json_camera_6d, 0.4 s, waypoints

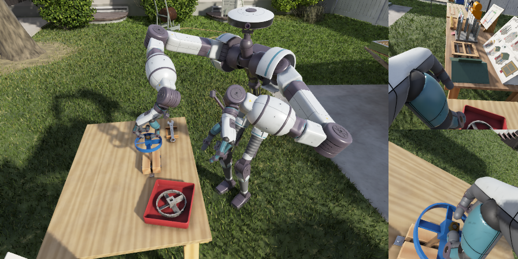R -234 41 1164, -1 80 60, -100 -3 2, 15, tips 24 34 133, 26 83 136, 9 56 86. L 58 91 909, -60 75 27, -37 -56 74, 34, tips 22 -21 153, 21 -95 154, 9 -54 93. Base. Camera 1786, 1 -81 -59
{"right": {"position": [-0.234, 0.041, 1.164], "rotation": [-0.034, 0.595, -0.803, -0.999, -0.030, 0.020], "gripper": 0.015, "thumb": [0.024, 0.034, 0.133], "index": [0.026, 0.083, 0.136], "middle": [0.009, 0.056, 0.086]}, "left": {"position": [0.058, 0.091, 0.909], "rotation": [-0.711, -0.344, -0.613, -0.369, -0.560, 0.742], "gripper": 0.034, "thumb": [0.022, -0.021, 0.153], "index": [0.021, -0.095, 0.154], "middle": [0.009, -0.054, 0.093]}, "base": [0.000, 0.000, 0.000]}

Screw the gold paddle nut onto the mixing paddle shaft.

{"right": {"position": [-0.237, 0.042, 1.161], "rotation": [0.748, 0.396, -0.532, -0.663, 0.438, -0.607], "gripper": 0.013, "thumb": [0.024, 0.034, 0.133], "index": [0.026, 0.082, 0.136], "middle": [0.008, 0.055, 0.092]}, "left": {"position": [0.057, 0.090, 0.909], "rotation": [-0.711, -0.344, -0.613, -0.370, -0.558, 0.743], "gripper": 0.034, "thumb": [0.022, -0.021, 0.153], "index": [0.022, -0.095, 0.154], "middle": [0.009, -0.054, 0.093]}, "base": [0.000, 0.000, 0.000]}
